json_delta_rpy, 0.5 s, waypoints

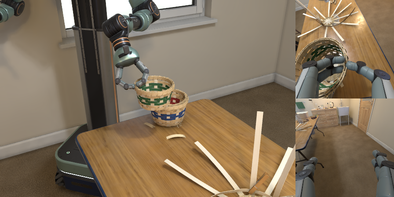R 515 -254 219, 78 46 -43, 50 -87 -1, 126, tips 0 -75 146, 12 74 147, -12 74 147. L 536 508 204, 46 47 -75, 52 -83 -20, 2, tips 0 11 129, 12 -7 130, -12 -8 130. Camera 1407 856 652, -84 -30 -46, -32 95 -3

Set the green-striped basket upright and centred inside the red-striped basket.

{"right": {"position": {"x": 0.2, "y": 0.3, "z": 0.0}, "rotation": {"roll": -0.1, "pitch": 0.0, "yaw": 0.0}}, "left": {"position": {"x": -109.4, "y": 28.0, "z": -10.5}, "rotation": {"roll": -0.7, "pitch": -0.1, "yaw": 13.5}, "thumb": {"thumb_x": 0.0, "thumb_y": -15.8, "thumb_z": -11.1}, "index": {"index_x": 0.0, "index_y": 12.6, "index_z": -8.5}, "middle": {"middle_x": 0.0, "middle_y": 13.1, "middle_z": -8.1}}}
